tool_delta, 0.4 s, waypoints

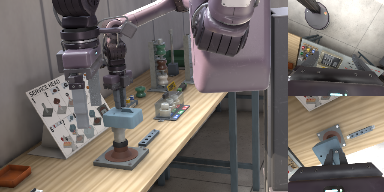R -131 559 1698, 0 100 0, 66 0 75, 18. L -123 283 840, 0 100 0, -9 0 -100, 110. Base. Camera 1590, -2 30 95, 100 8 0

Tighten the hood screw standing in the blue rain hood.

R499500501500500392500 L500500500 B500500500
